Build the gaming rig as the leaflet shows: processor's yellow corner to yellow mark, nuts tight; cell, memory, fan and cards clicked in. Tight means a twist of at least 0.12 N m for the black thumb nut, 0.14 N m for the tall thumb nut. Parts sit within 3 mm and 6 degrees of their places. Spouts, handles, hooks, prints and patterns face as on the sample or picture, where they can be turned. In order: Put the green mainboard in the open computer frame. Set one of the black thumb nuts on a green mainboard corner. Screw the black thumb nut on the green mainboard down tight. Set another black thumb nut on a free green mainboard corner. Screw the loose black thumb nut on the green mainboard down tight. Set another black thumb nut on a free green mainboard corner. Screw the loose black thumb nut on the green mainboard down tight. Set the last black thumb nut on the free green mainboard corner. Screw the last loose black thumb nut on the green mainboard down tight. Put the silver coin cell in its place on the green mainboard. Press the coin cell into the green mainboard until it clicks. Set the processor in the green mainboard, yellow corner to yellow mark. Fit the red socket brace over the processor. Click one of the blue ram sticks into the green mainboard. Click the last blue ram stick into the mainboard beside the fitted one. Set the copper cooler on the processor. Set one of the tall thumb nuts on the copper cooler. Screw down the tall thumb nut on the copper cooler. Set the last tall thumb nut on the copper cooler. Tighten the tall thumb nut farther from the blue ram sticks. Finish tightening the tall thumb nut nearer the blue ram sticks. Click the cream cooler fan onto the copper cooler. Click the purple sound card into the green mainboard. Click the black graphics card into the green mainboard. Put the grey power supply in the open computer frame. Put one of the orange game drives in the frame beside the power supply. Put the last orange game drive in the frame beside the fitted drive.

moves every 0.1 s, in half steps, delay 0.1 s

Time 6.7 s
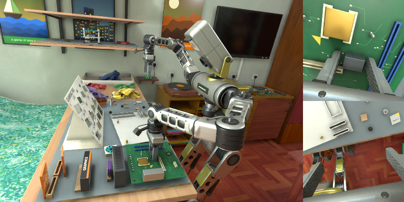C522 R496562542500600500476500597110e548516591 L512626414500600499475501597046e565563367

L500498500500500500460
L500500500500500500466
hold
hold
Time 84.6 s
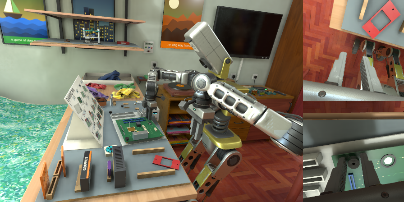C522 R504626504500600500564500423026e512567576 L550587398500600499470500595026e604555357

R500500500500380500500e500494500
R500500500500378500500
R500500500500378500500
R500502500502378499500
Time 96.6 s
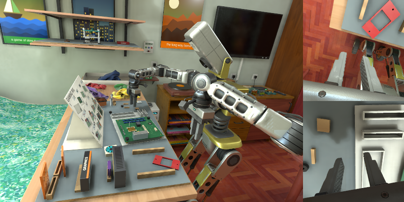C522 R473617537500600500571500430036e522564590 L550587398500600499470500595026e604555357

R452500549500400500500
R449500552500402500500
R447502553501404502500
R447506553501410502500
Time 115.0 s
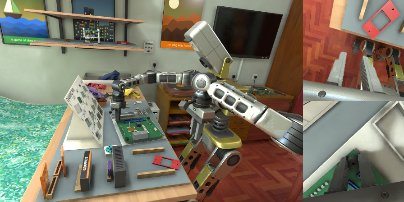C522 R458626491500600500535500594018e503569548 L550587398500600499470500595026e605555357

R500500500500622500500
R500500500500622500500
R500500500500620500500
R500500500500620500500e500496500
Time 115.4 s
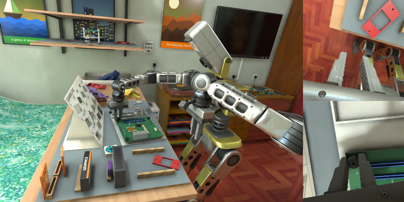C522 R458626491500600500595500531018e503569548 L550587398500600499470500595026e605555357

R500500500499622498500
R500500500499622498500
R500500500500622500500
R500500500500622500500
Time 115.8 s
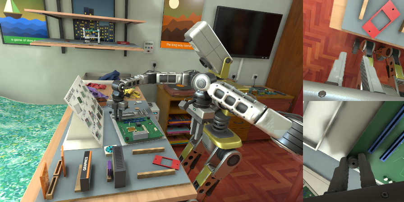C522 R458626491500600500584500445018e503569548 L550587398500600499470500595026e605555357

R500500500500622500500
R500500500500622500500
R500500500500622500500
R500500500500622500500
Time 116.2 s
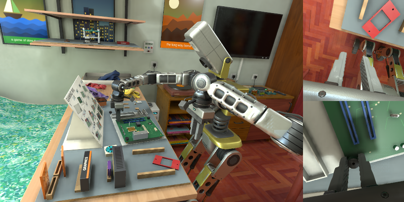C522 R458626491500600500498500400018e503570548 L550587398500600499470500595026e605555357

R500500500500622500500
R500500500500622500500
R500500500500622500500
R500500500500622500500
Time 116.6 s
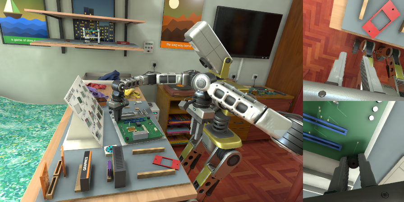C522 R458626491500600500428500431018e503571548 L550587398500600499470500595026e605555357

R500500500500622500500
R500500500500612500510
R500500500500572500507
hold
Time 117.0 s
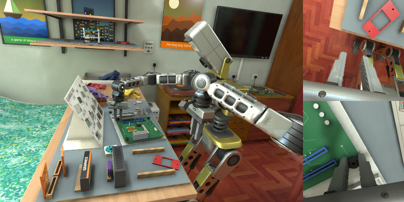C522 R458626491500600500400500507028e503572548 L550587398500600499470500595026e605555357

R500502500500504500500
R500502500500492500500
R500500500500450500500
R500500500500404500500
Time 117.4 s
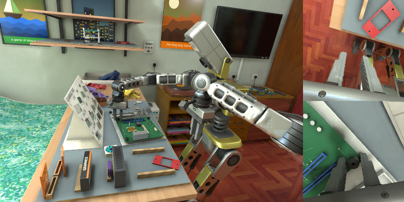C522 R458626491500600500400500506025e503572548 L550587398500600499470500595026e605555357

R500500500500382500500
R500500500500380500500
R498498501500378500500
R498500501500378500500
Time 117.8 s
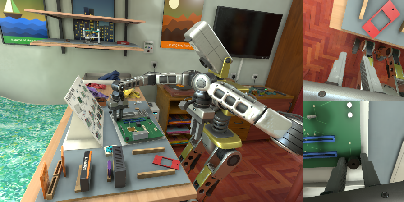C522 R458626491500600500430500429025e503571548 L550587398500600499470500595026e605555357

R500500500500378500500
R502500499500378500500
R500500500498378501500
R500500500500378500500
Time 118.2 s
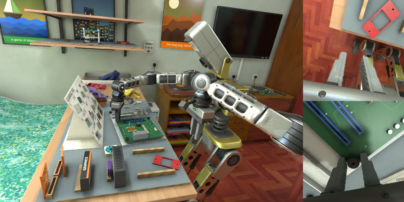C522 R458626491500600500512500401025e503570548 L550587398500600499470500595026e605555357

R500500500500380500500
R500500500500380500500
R499500503500378500500
R500500500500378500500
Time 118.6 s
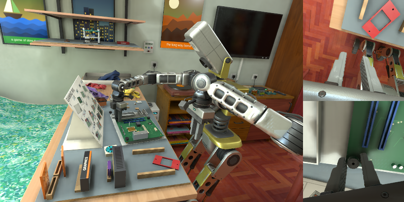C522 R458626491500600500585500447025e503569548 L550587398500600499470500595026e605555357

R500500500500378500500
R499500498500378500500
R500500500500378500500
R500500500500378500500
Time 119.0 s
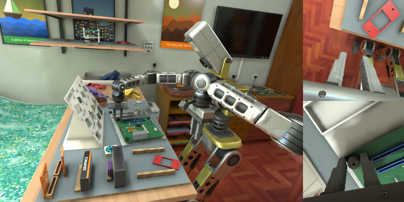C522 R458626491500600500594500534025e503569548 L550587398500600499470500595026e605555357

R500500500500378500500
R500500500500378500500
R500500500500378500500
R500500500500380500500
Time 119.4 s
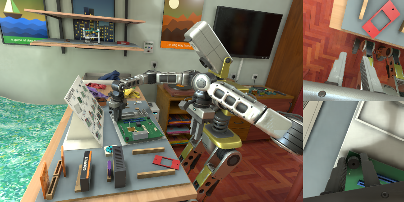C522 R458626491500600500532500595025e503568548 L550587398500600499470500595026e605555357

R500500500500380500500
R500500500500386500500
R500500500500428500500
R500500500500474500500
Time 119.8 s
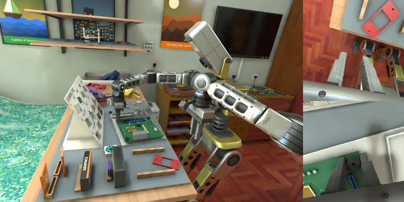C522 R458626491500600500452500588025e503568548 L550587398500600499470500595026e605555357

hold
hold
R500500500500500500475
hold
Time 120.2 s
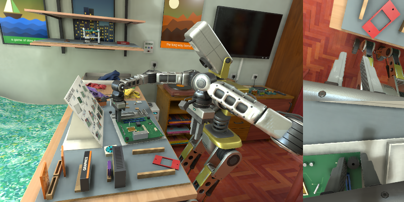C522 R458626491500600500448500585023e503568548 L550587398500600499470500595026e605555357

hold
hold
R500500500500508500500
R500500500500550500500
